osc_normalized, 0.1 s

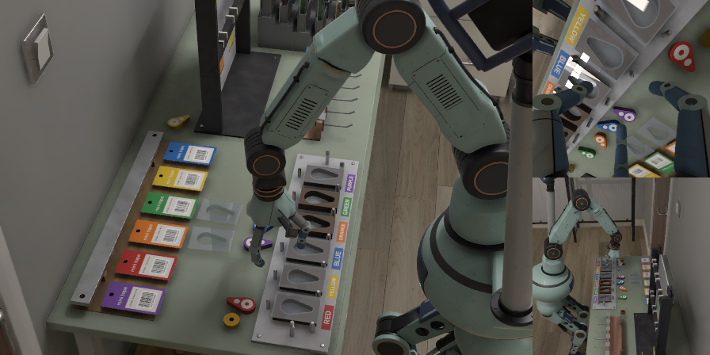R 359 85 875, -7 -2 -100, 99 13 -7, 89, tips 0 -53 147, 45 26 147, -45 26 147. Base. Camera 163 1198 2121, 14 -72 -68, -98 -18 0

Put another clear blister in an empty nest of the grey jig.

[0.124, -0.050, 0.000, -0.013, 0.025, 0.062, -0.26, 0.000, 0.000, 0.000, 0.000, 0.000, 0.000, 0.000, 0.000, 0.000, 0.000, 0.000, 0.000]
